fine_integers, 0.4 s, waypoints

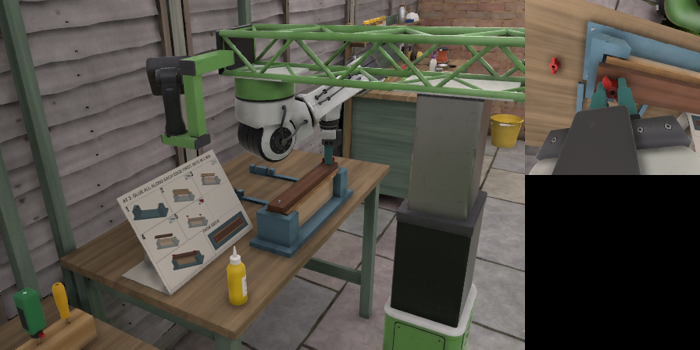R 424 -575 158, 0 0 -100, -41 91 0, 20. Base. Camera -242 918 800, 50 -77 -39, -85 -52 -4
42385,-57503,15767,6590,-30678,-53,1981,0,0,0

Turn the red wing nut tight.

42374,-57534,15736,6704,-30652,-54,4583,-4,5,-2
